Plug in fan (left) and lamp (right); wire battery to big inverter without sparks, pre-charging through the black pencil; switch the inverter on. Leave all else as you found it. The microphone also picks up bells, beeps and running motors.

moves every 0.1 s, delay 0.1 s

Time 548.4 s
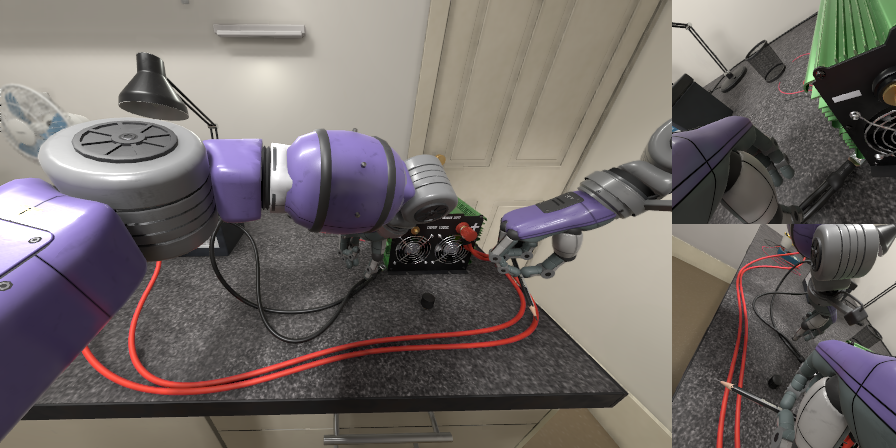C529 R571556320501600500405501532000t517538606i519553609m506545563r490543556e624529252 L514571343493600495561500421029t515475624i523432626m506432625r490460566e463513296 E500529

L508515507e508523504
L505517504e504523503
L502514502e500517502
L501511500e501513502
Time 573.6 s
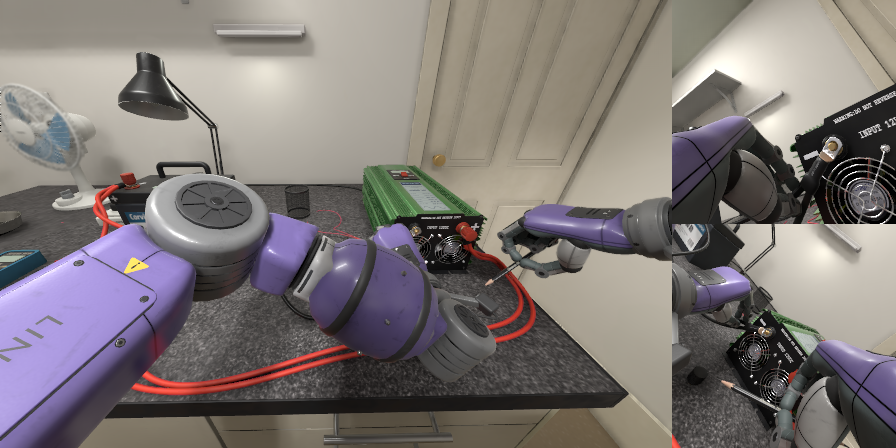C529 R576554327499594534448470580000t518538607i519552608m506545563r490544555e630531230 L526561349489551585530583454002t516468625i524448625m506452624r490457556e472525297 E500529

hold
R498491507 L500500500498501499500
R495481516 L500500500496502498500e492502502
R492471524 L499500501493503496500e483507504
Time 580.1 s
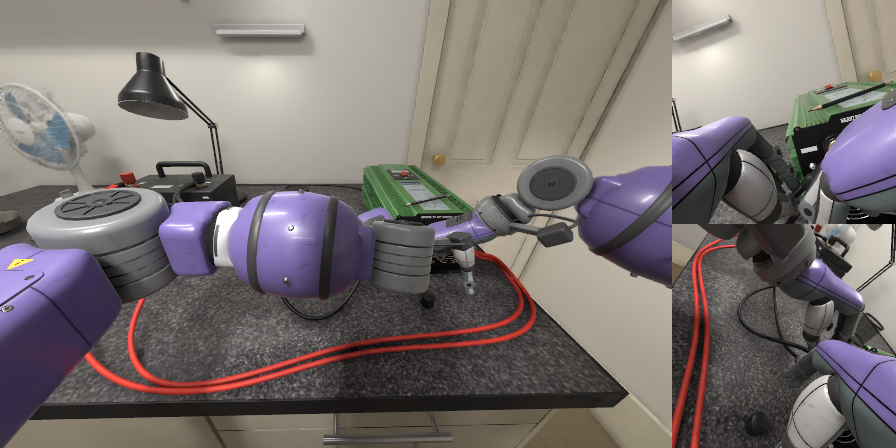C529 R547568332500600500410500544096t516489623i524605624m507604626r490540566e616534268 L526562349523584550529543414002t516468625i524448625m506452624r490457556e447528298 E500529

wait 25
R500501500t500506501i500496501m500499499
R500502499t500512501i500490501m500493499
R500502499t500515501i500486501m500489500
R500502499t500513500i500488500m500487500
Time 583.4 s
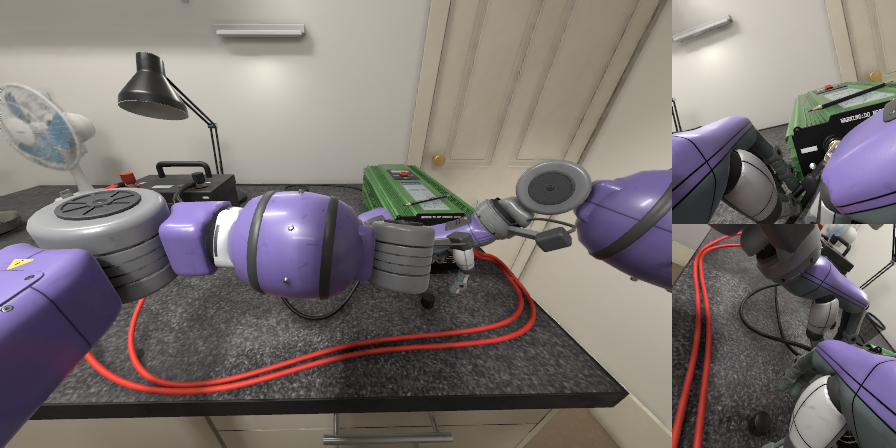C529 R546570331500600500410500544055t515514624i524582626m507585625r490540566e616535267 L526562349523584550529543414002t516468625i524448625m506452624r490457556e447528298 E500529

R500502499t500502500i500495500m500488500
R500502499t500502500i500494500m500495500
R500502499t500502500m500496500
R499502499t500507499i499495499m500498499r500500499
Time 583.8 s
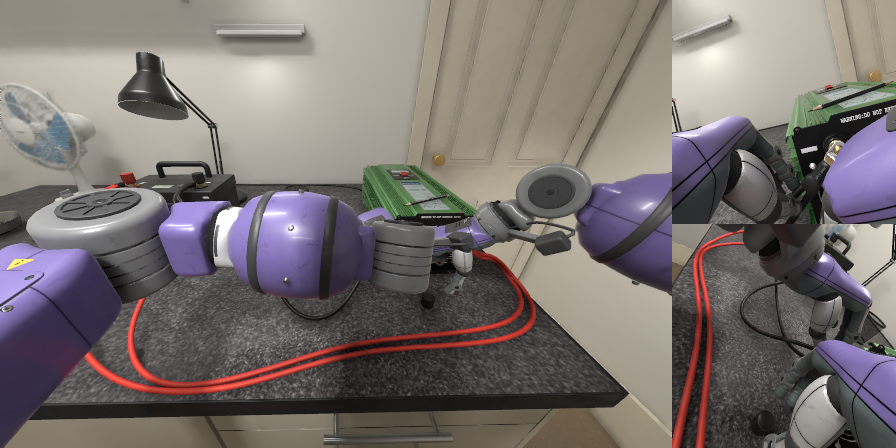C529 R546571331500600500411500545037t515521624i524573626m507573625r490540566e616535267 L526562349523584550529543414002t516468625i524448625m506452624r490457556e447528298 E500529

R499502499t500501500i500499500m500498500r500500501
R500502499r500500501
R500502499
R500502499t500499500
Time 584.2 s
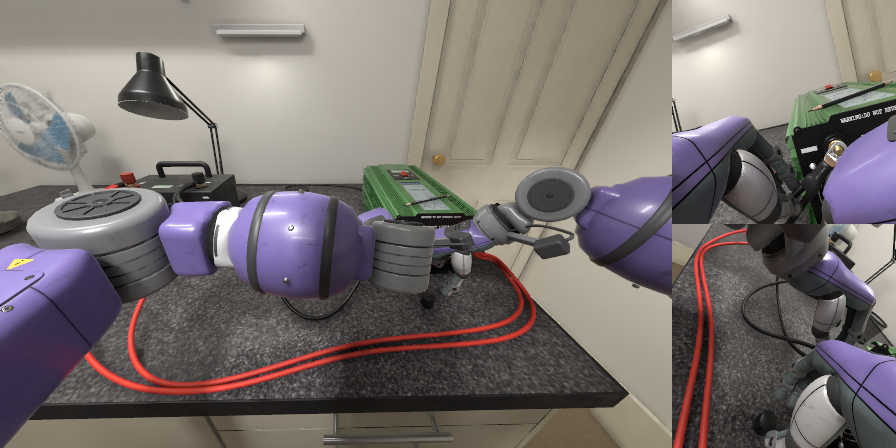C529 R546571330500600500411500545033t515523624i524571626m507571625r490540567e616535267 L526562349523584550529543414002t516468625i524448625m506452624r490457556e447528298 E500529

R500502499r500500499
R500502499
R499502499
R499502499
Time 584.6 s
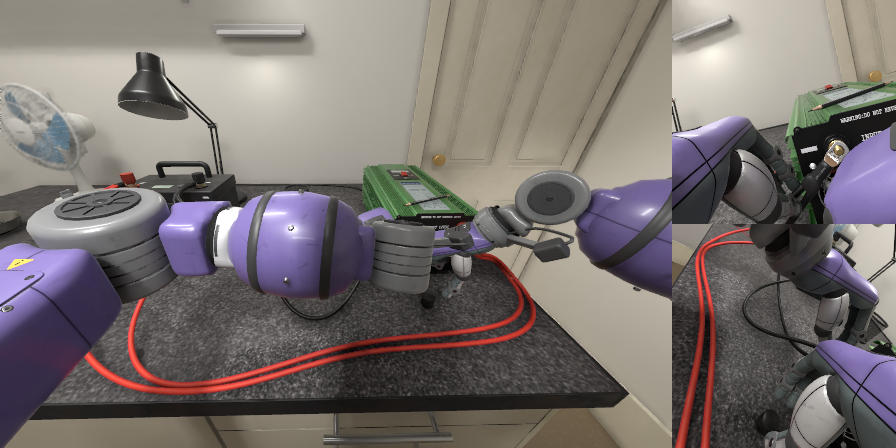C529 R546572330500600500411500545034t515523624i524571626m507571625r490540566e616536266 L526562349523584550529543414002t516468625i524448625m506452624r490457556e447528298 E500529

R500502499
R500503499
R500508499
R500513499t500503500i500497500m500497500
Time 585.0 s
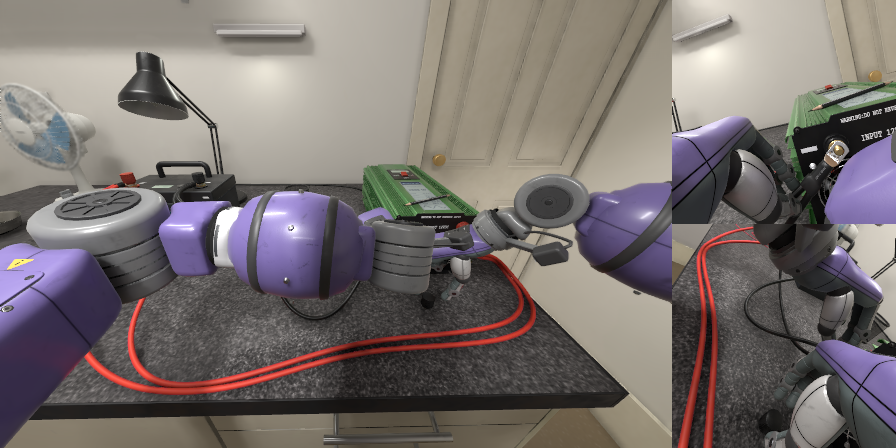C529 R546573330500600500411500545034t515523624i524571626m507571625r490540566e617536266 L526562349523584550529543414002t516468625i524448625m506452624r490457556e447528298 E500529

R500513500t500507499i499495499m500497499
R500510500t500502500i500498500m500498500
R500505500t500507498i500496499m500496499
R500502500t500498500i500501500m500500501
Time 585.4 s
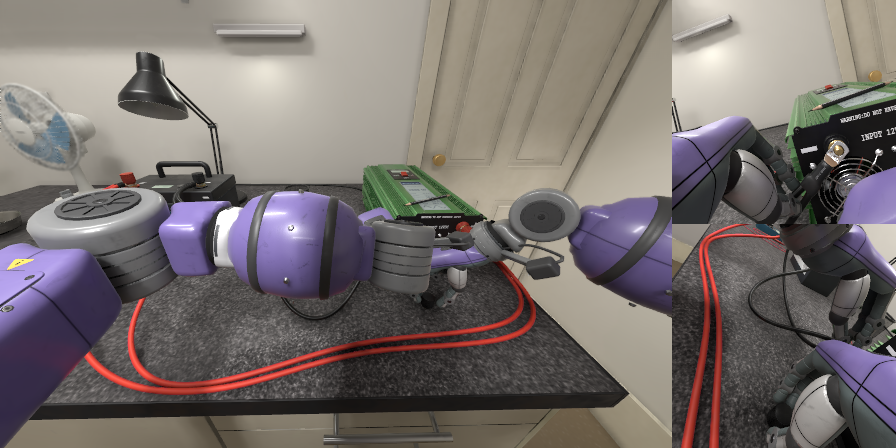C529 R546578329500600500411500545026t515527624i524568625m507568625r490540566e617538266 L526562349523584550529543414002t516468625i524448625m506452624r490457556e447528298 E500529

Rt500498501
Rt500501501i500497500m500496500
Rm500495500
Rt500505500i500496500m500495500
Rt500504500i500496500m500495500
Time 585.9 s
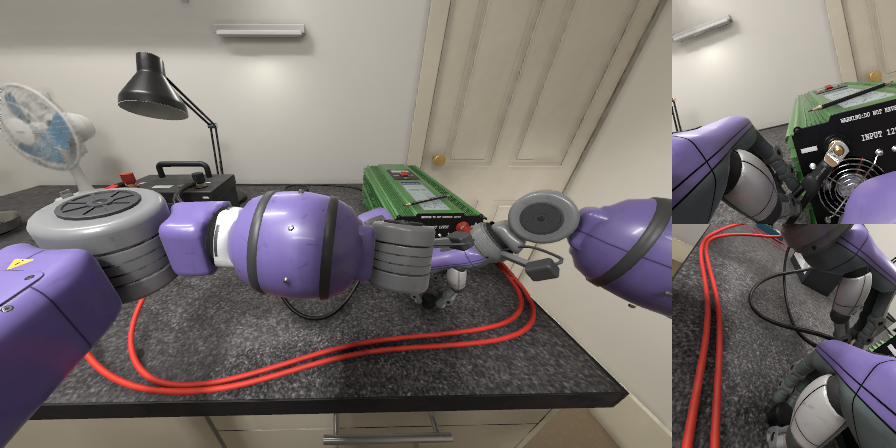C529 R546579329500600500411500545020t515529624i524564625m507564625r490540566e617538266 L526562349523584550529543414002t516468625i524448625m506452624r490457556e447528298 E500529

Rt500499500m499500500
Ri500496501
Rt501512497i499497499m500494498r500500499
Rt502523493i499493497m500489496r500500497
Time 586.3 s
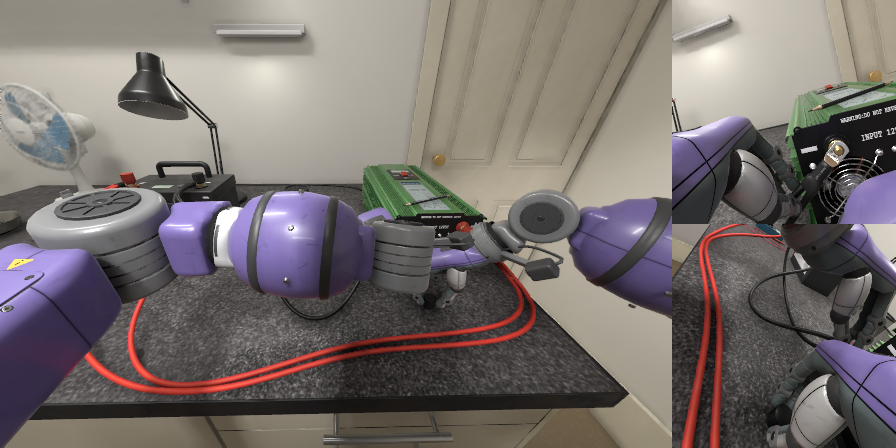C529 R546578329500600500411500545019t515528625i524561626m506563625r490540566e617538266 L526562349523584550529543414002t516468625i524448625m506452624r490457556e447528298 E500529

Rt501516495i499496497m500493497
Rt501517494i499493497m499491496r500500497
Rt501519493i498491497m499489495r500500497
Rt501520493i498490497
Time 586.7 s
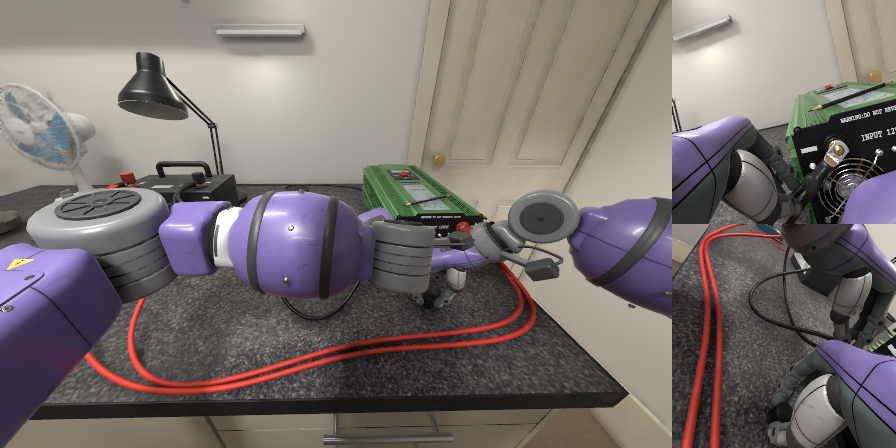C529 R546579329500600500411500545015t516532624i524562625m506562625r490540562e617538266 L526562349523584550529543414002t516468625i524448625m506452624r490457556e447528298 E500529

Rr500500497
hold
Rr500501497
R501495500
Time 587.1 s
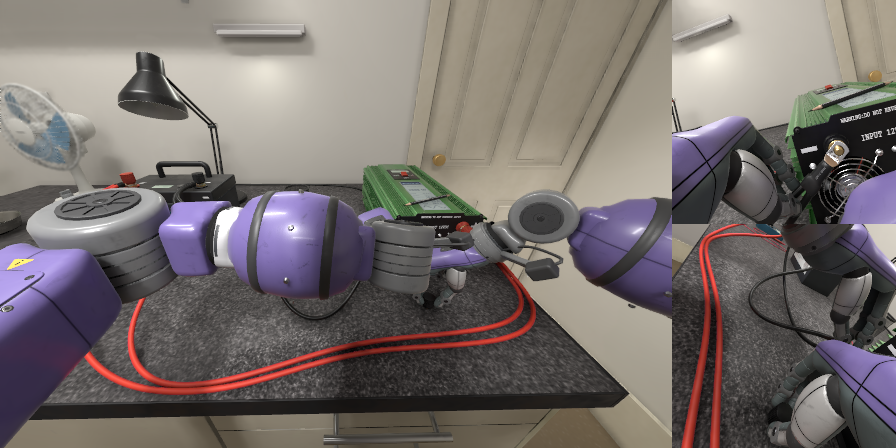C529 R546579329500600500411500545015t515532624i523562625m505562625r490541558e617538266 L526562349523584550529543414002t516468625i524448625m506452624r490457556e447528298 E500529

R502487500
R503479501504498498500r500501499
R504476501511495495500
R504480500517493493500
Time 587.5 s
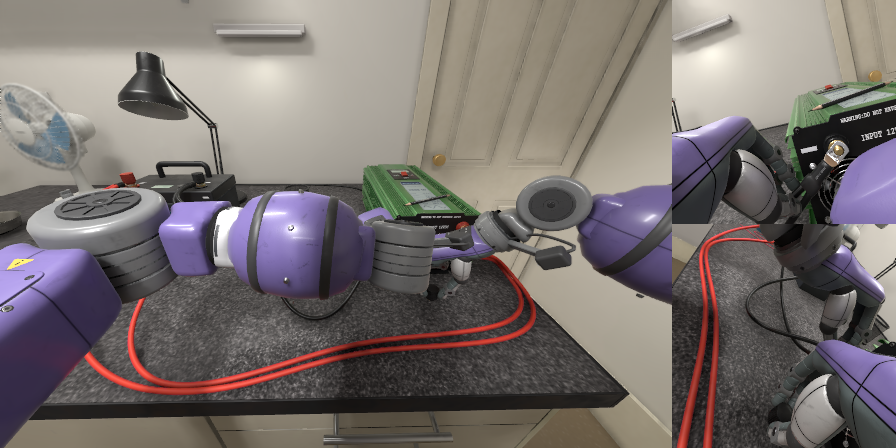C529 R547571330503600508409500542015t515532624i523562625m505562625r490542557e617536265 L526562349523584550529543414002t516468625i524448625m506452624r490457556e447528298 E500529

R503487500520491491500r500501499
R503492501522490490500e508495486
R503494502524489490500
R503495501523489490500
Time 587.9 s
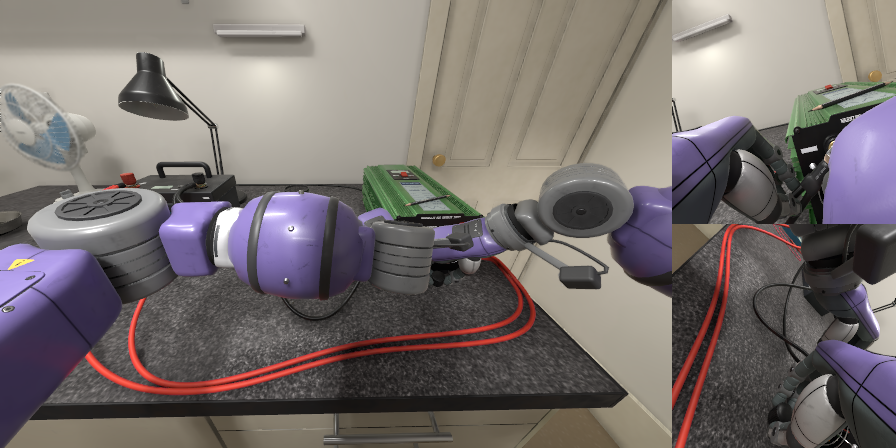C529 R549567332512593536405500530015t515532624i523562625m505562625r490543556e620535261 L526562349523584550529543414002t516468625i524448625m506452624r490457556e447528298 E500529

R503496501523489490500
R504496502523490490500
R504496502523490490500
R504496502523489490500
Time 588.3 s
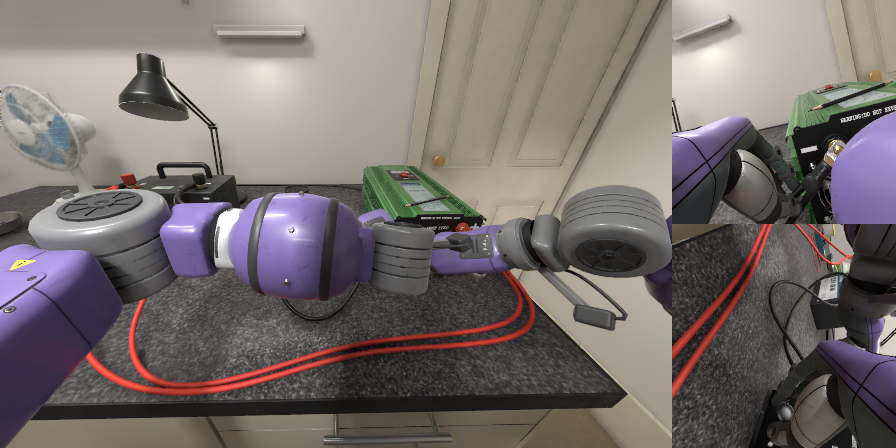C529 R550564334515573567401506516015t515532624i523562625m505562625r490543556e623535254 L526562350523584550529543414002t516468625i524448625m506452624r490457556e447528298 E500529

R504496502523489490500
R505497503523490491500
R505497503524489490500
R505497503523489490500
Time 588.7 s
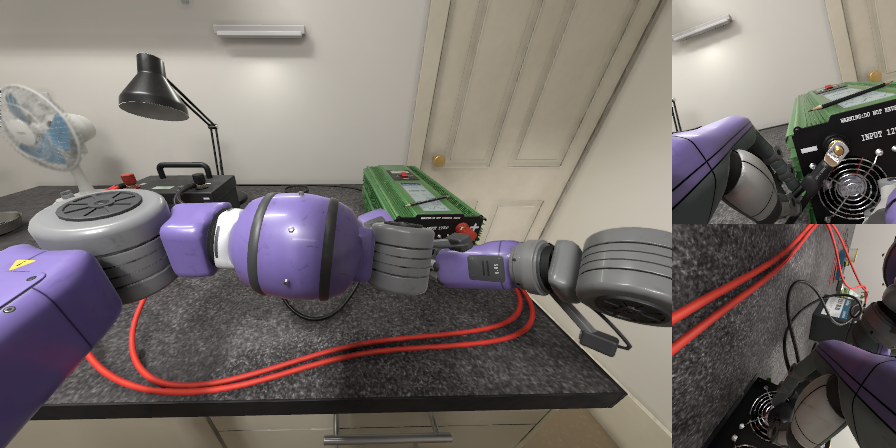C529 R552562336511543590401516504015t515532624i523562625m505562625r490543556e626536246 L526562350523584550529543414002t516468625i524448625m506452624r490457556e447528298 E500529

R505497504523490490500
R501496505522490491500
R495495507520491491500
R486493510515493493500
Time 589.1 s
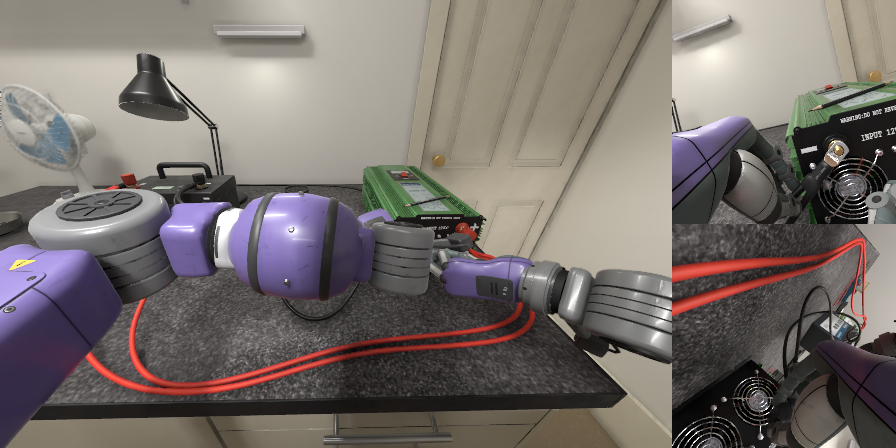C529 R552559338500510599405530497015t515532624i523562625m505562625r490543556e628537240 L526562350523584550529543414002t516468625i524448625m506452624r490457556e447528298 E500529

R478492511508497497500
R478493512
R484496512500500500500
R491497510e496498515
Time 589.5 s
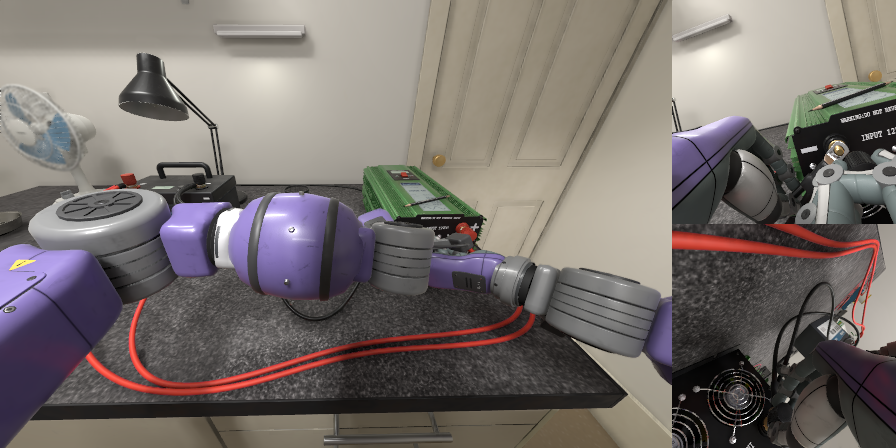C529 R544556342496499600406534496015t515532624i523562625m505562625r490543556e626541247 L526562349523584550529543414002t516468625i524448625m506452624r490457556e447528298 E500529

R497499505e498497507
hold
hold
hold
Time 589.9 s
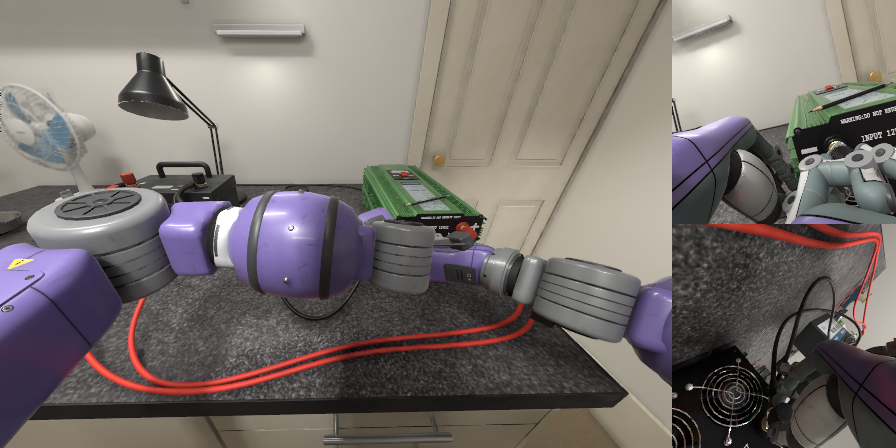C529 R543555344496500600406534496015t515532624i523562625m505562625r490543556e624540251 L526562349523584550529543414002t516468625i524448625m506452624r490457556e447528298 E500529

hold
hold
R500500502
R500501506t500519494m500488495
R499501507
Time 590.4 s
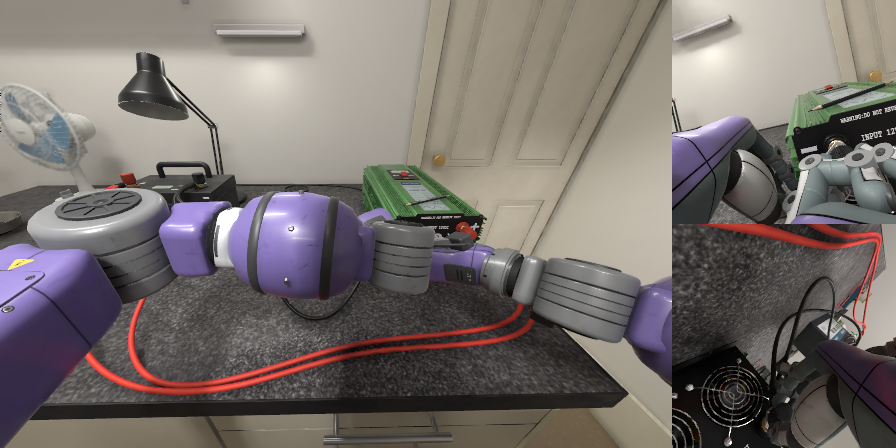C529 R543555345496500600406534496015t515532624i523562625m505562625r490543556e624540251 L526562349523584550529543414002t516468625i524448625m506452624r490457556e447528298 E500529

R499501505
R500500503t501522492
Rt502525490i499490496m500488494
R500500503500500504500t502528489i498489496m500486494
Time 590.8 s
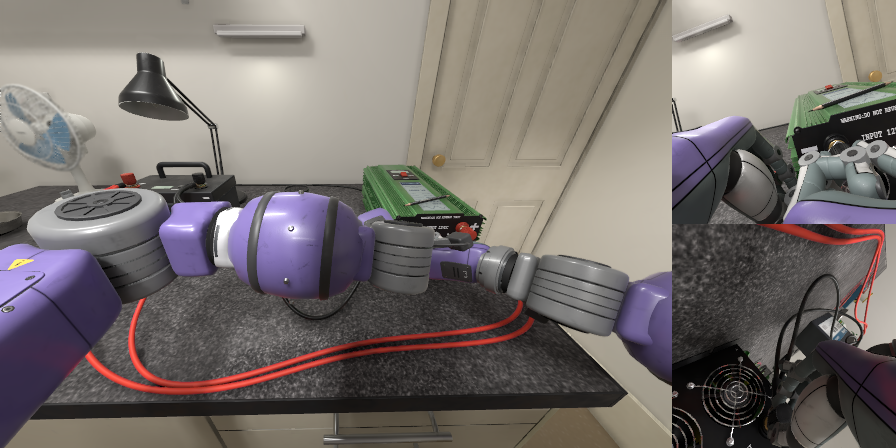C529 R542555346496500600406534496015t515531624i523560625m506561625r490543556e623541253 L526562350523584550529543415002t516468625i524448625m506453624r490457556e447528298 E500529

R500500503500500512500t502529488i498488496
R500500503500500517500m499486494
R500500503500500518500i498489496
R500500502499500519500
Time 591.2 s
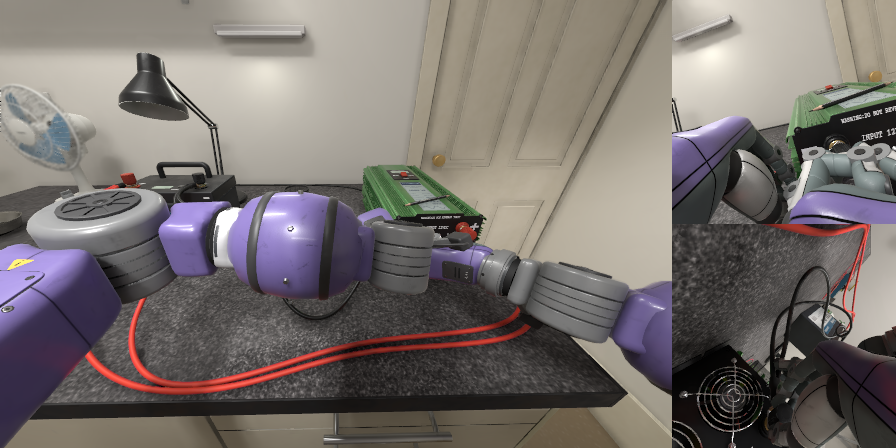C529 R542555346495500600402520496014t514531624i523559624m506561625r490543556e624545251 L526562350523584550529543415002t516468625i524448625m506453624r490457556e447528298 E500529

R499499503499500520500
R500499503500500516500 L501500500
hold
Rt505529488m501485493
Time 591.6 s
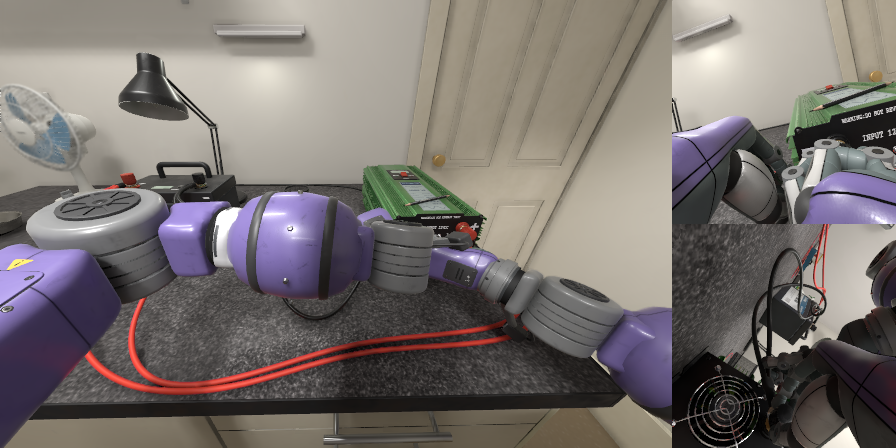C529 R542555346495501600400495495014t513532624i523559624m505561625r490543556e622556248 L526562350523584550530543415002t516468625i524448625m506452624r490457556e447528298 E500529

hold
hold
R500500501
R500500500
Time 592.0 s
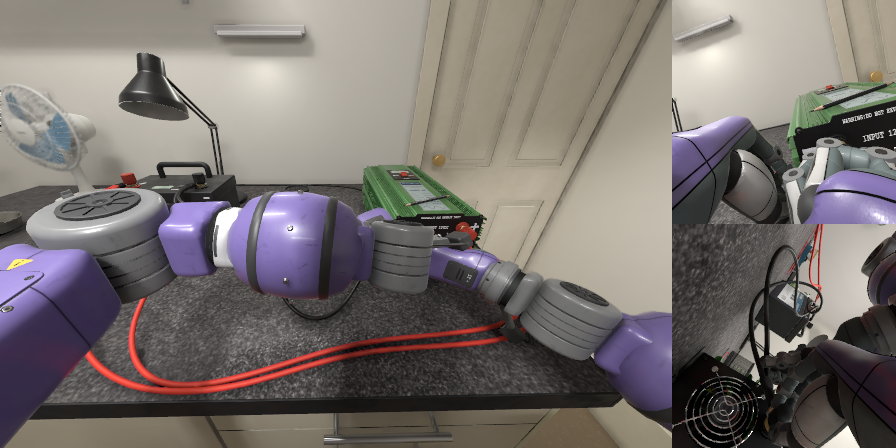C529 R542555346495500600400493495014t514531624i524559624m507561625r490543556e622557248 L526562350523584550530543415002t516468625i524448625m506452624r490457556e447528298 E500529

R500500499
R500500498t505530488
R500500498t505523492i499493498m499488495
hold
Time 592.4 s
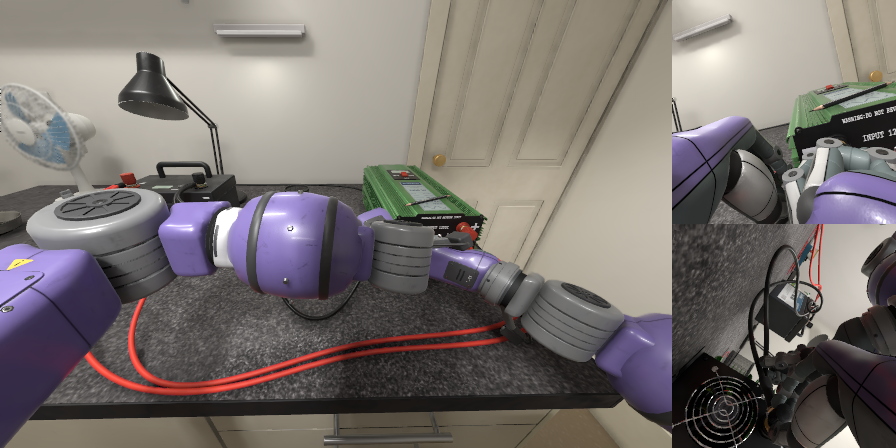C529 R542555346495500600400493495014t514531624i524560625m507561625r490543556e622557247 L526562349523584550529543414002t516468625i524448625m506452624r490457556e447528298 E500529

Rt505526490i498491496m498486493
Rt505528488i497489495m498485492
Rt505529488i497488495m499484492
hold
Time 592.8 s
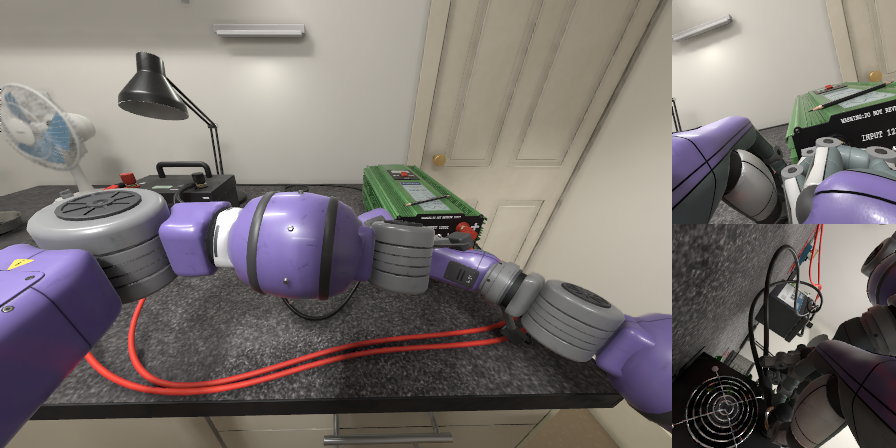C529 R542555346495500600400493495014t515532624i523560624m505561625r490543556e622557247 L526562349523584550529543414002t516468625i524448625m506452624r490457556e447528298 E500529

Rt503522492i499491497m500489495
Rt501508498i500497499m499496498 Lt502469487i497509495m499507494r500501502
Rt500499500i500501500m499500500 Lt500489495i499496499m500493499r500501505
Rt500499500m500501500 Lt499503499i500487500m501483501r500503509
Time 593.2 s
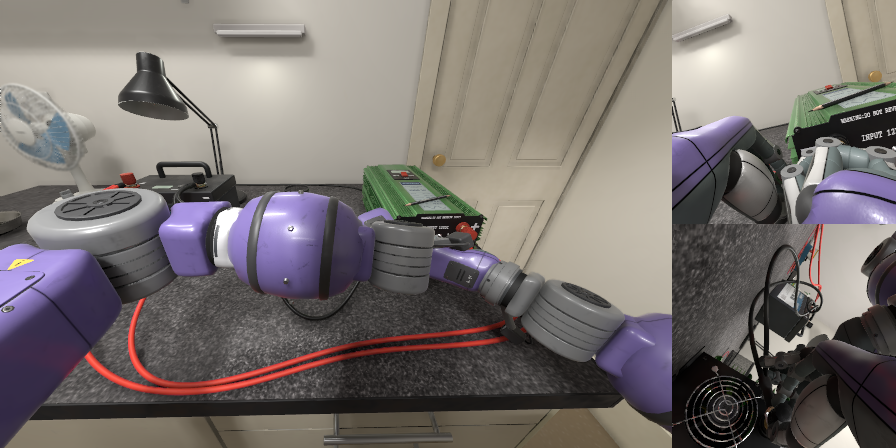C529 R542555346495500600400493495016t516531624i524561625m505562625r490543556e622557247 L526562349523584550529543414003t516467625i524448625m505451624r490458557e447528298 E500529

Rt500499500i499502500m500502500 Lt499507500i500486501m502482502
Rt500498500i500502500m500502500 Lt499508500i500488501m501486502r500501505
Rt500497500i500504500m500503500 Lt500506500i500493501m500495501
Ri500502500 Lt500502500i500494501m499500500
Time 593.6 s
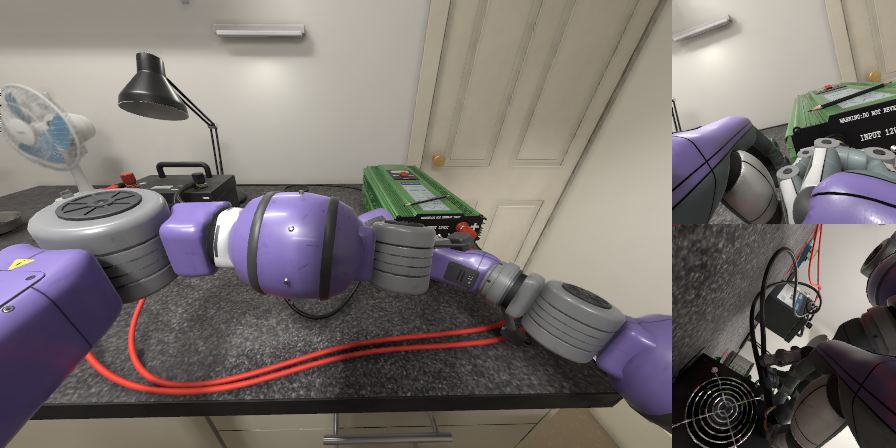C529 R542555345495500600400493495021t515528624i523564625m505564625r490543556e622557247 L526562349523584550529543414024t515473624i523436625m507432625r490460566e447528298 E500529

Rr500499502 Lt500499500i501496501m500501500
Ri500501500m501501500r500498506 Lm500501500
Rm501501500r500498508
Rr500498506 Li500501500
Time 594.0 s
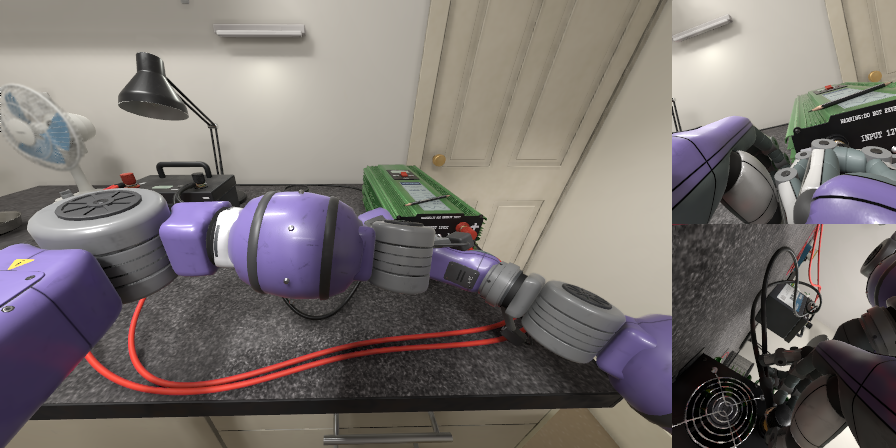C529 R542555345495500600400493495025t515526624i523566625m506566625r490541560e622557247 L526562349523584550529543414026t515473624i524431626m506433626r490460566e447528298 E500529

Rr500499504
Ri500501501 Lt501499500
Rr500500502 Li500501500
hold
L499499499i500502500
L495491495i500502499
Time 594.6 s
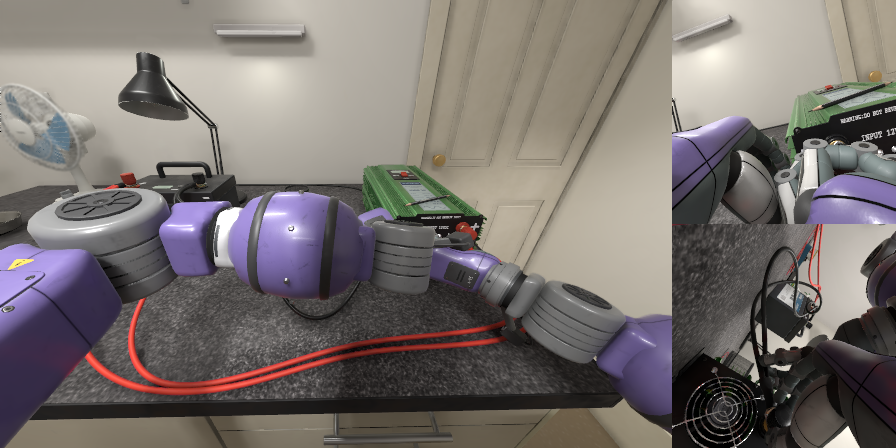C529 R542555345495500600400493495026t515526624i524568626m506567625r490540566e622557247 L526562349523584550529543414025t515473624i524432626m506433626r490460566e447528298 E500529

L489480489500501501500
L479471483499503503500e477479495
L472465479498505505500e468473490
L468462478497507506500e462472487
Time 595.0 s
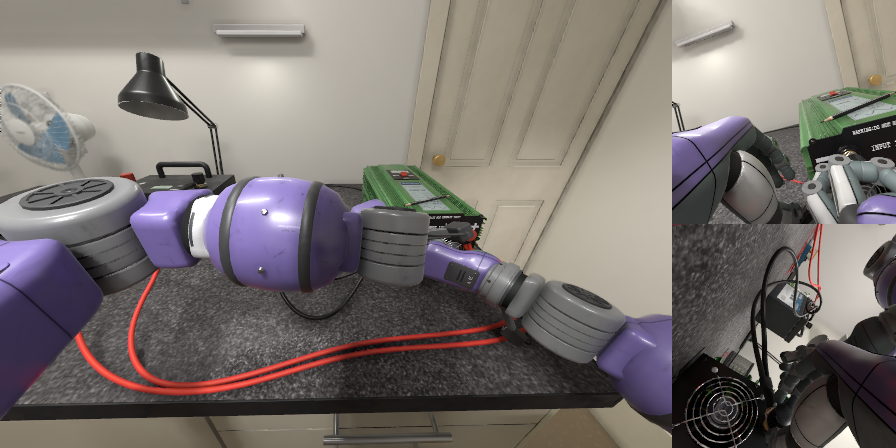C529 R542555345495500600400493495026t515526624i523567626m506567625r490540566e622557247 L521554345522584549527543414024t515473624i524434625m506433626r490460566e442523297 E500529

L467462479496509507500
L465464479495510508500
L468467481496509507500
L479479488498505505500
